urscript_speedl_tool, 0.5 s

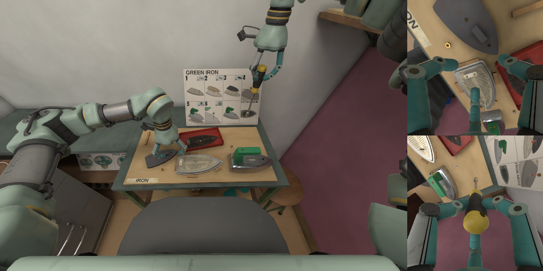R 203 223 489, 0 100 0, 79 0 61, 25, tips 0 -20 144, 18 10 144, -17 10 144. L -135 470 334, 0 100 0, -22 0 98, 68, tips 0 49 147, 33 -19 140, -33 -19 141. Base. Camera 560, 0 75 67, 100 0 0

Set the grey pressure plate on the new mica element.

speedl(in_tool([0.000, -0.001, 0.000, 0.00, 0.00, 0.00]), a=5) # right
rq_move(238) # right
set_thumb([0.000, 0.000, 0.000]) # right
set_index([0.000, 0.000, 0.000]) # right
set_middle([0.000, 0.000, 0.000]) # right
speedl(in_tool([0.049, 0.025, 0.000, 0.00, 0.00, -0.27]), a=5) # left
rq_move(182) # left
set_thumb([0.000, -0.035, -0.024]) # left
set_index([-0.012, 0.005, -0.003]) # left
set_middle([0.013, 0.007, -0.008]) # left
set_base([0.000, 0.000, 0.000])
